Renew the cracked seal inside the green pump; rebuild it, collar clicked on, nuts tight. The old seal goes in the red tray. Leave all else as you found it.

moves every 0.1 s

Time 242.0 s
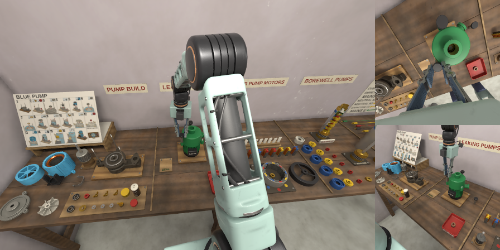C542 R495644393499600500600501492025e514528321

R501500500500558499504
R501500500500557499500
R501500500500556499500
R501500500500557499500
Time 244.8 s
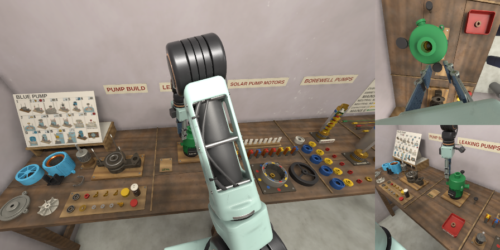C542 R495644394500600500554500416038e505529318

R500500500499444501500
R500500500500443500500
R500500500500443500500
R500500499500443500500
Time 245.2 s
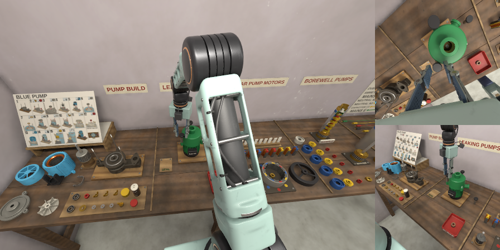C542 R495644394500600500599500487038e512528320

R500500500500443500500
R500500500499443500500
R500500500499444500500
R500501500500443501500
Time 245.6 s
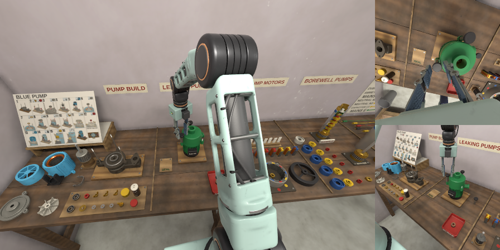C542 R495644394500600500581500558038e519528322

R500501500500443501500
R500500500500444500500
R500500500500443500500
R500500500500444500500
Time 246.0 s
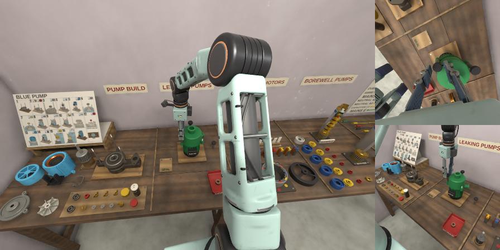C542 R495644393500600500497500600038e526529324

R500500500500444500500
R500500500500443500500
R500500500500442500500
R500500500500443500500
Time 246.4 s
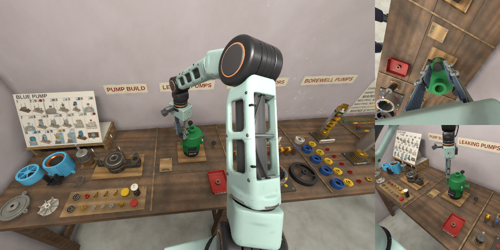C542 R495644394500600500422500563038e532531326

R500500500499444500500
R500500500499443500500
R500500500500443500500
R500501500500446501462
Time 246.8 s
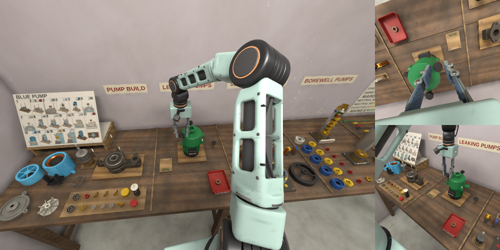C542 R495644394500600500402500481038e539534329

R500500500500467501500
R500500500500489500500
hold
hold
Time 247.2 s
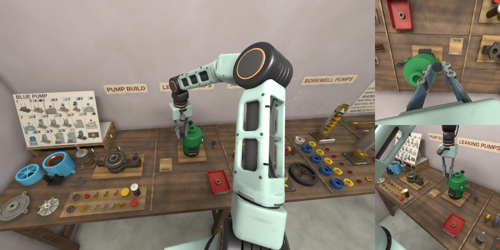C542 R495644393500600500407500463026e542536329

hold
hold
hold
R501500500500524500500
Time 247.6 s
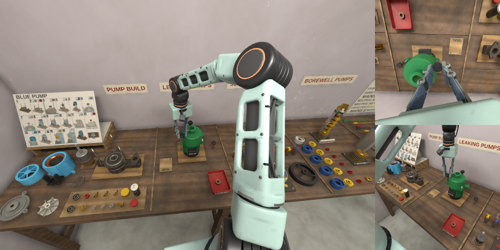C542 R495644393500600500407500463026e541536329

R501500500500547500500
R501500500500556500500
R501500500500557500500
R501500500500555499500
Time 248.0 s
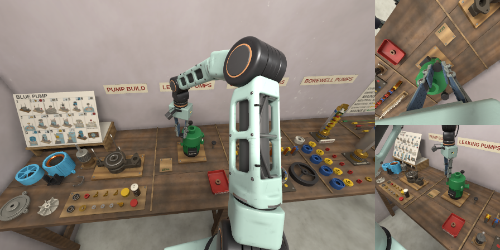C542 R495644394499600500413499549026e535532327

R501500500500555499500
R501500500500555499500
R501500500500555499500
R501500500500556499500
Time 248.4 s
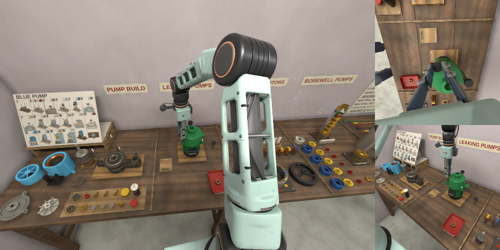C542 R495644394499600500478500598026e529530325

R501500500500556499500
R501500500500556499500
R501500500500556499500
R501500500500556499500
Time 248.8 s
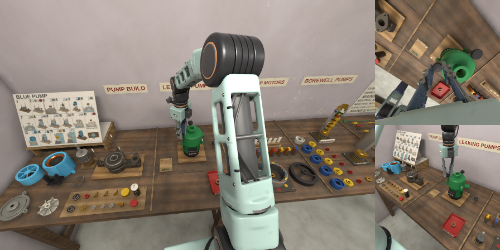C542 R495644394500600500550500587026e522528323

R501500500500556500500
R501500500500556500500
R501500500499555499500
R501500500499556499500
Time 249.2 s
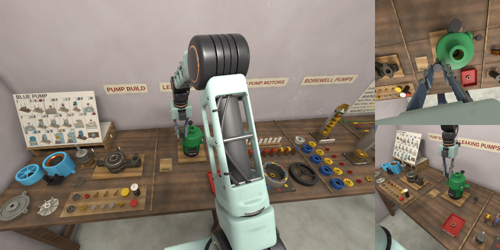C542 R495644394500600500600500509026e515528321

R501500500500556500500
R501500500501555500500
R501500500500556499500
R501500500500556499500
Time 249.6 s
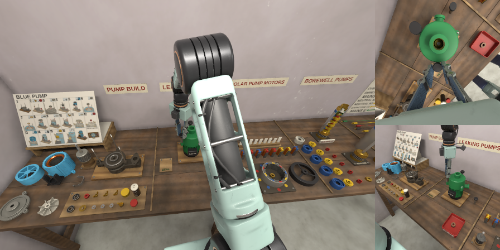C542 R495644394499600500573500432026e509529319

R501500500500556499500
R501500500500556499500
R501500500500556499500
R501500500500556499500
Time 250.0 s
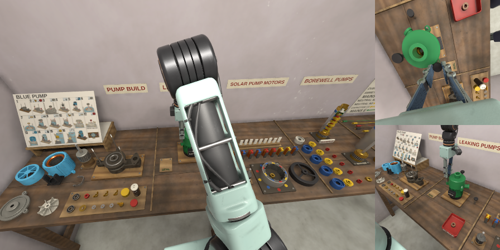C542 R495644394499600500497500400026e502529318

R501500500500555499500
R501500500500556499500
R501500500499553499500
R501500500499532499500
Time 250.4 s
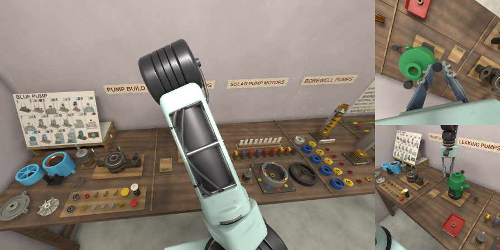C542 R495644393500600500428500431026e495532316

R501500500500510499500
R501500500500501500500
hold
R501500500500501500500
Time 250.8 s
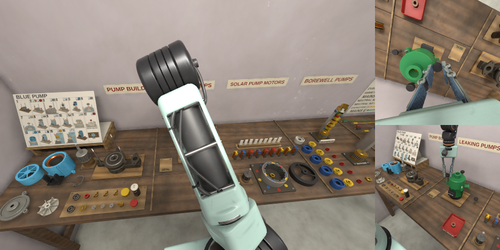C542 R495644393500600500425500434026e494532316

R501500500500509500500
R501500500500517500500
R501500500500520499500
R501500500500520499500
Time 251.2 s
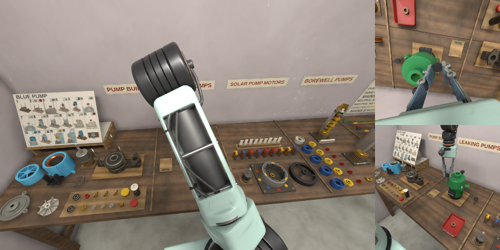C542 R495644393500600500411500455026e492533316

R501500500500513500500
hold
hold
R501500501500507500500
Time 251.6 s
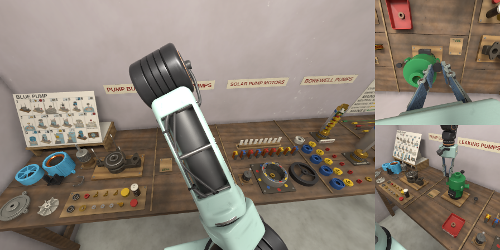C542 R495644393500600500407500464025e491533315

R501500501500515500500
R501500501500519499500
R501500501500518499500
R501500500500511500500
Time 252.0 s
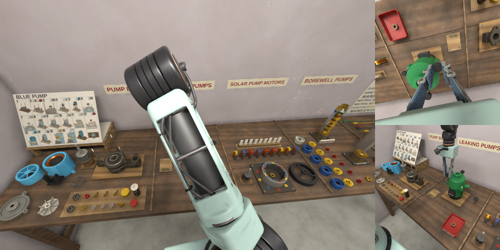C542 R495644393500600500401500488025e489534315

hold
hold
R501500500500501500516
hold
